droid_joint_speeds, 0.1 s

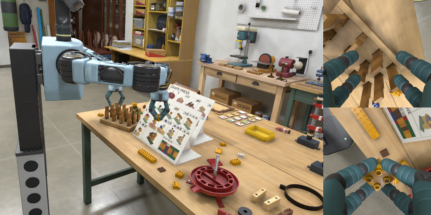R joints 92 44 -96 107 89 -84 81, 454 -144 1047, 1 1 -100, 95 -31 0, 2, tips 20 -7 130, 19 12 130, -19 13 131, -19 -11 131. L joints 76 86 -99 121 77 -71 31, 362 359 949, 0 0 -100, -99 11 0, 47, tips 19 32 131, 19 -32 131, -19 -31 131, -19 32 131. Torso joints 805. Base. Camera -8 -1240 1501, 38 87 -33, 92 -37 7

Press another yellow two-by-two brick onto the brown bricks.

[0.20, 0.45, 0.11, -0.36, 0.16, -0.29, -0.79, 1.00, 0.000, 0.000, 0.000, 0.000, 0.000, 0.000, 0.000, 0.000, 0.000, 0.000, 0.000, 0.000, 0.04, -0.01, -0.05, 0.00, 0.00, 0.01, 0.00, 0.57, 0.000, 0.000, 0.000, 0.000, 0.000, 0.000, 0.000, 0.000, 0.000, 0.000, 0.000, 0.000, 0.002, 0.000, 0.000, 0.00]
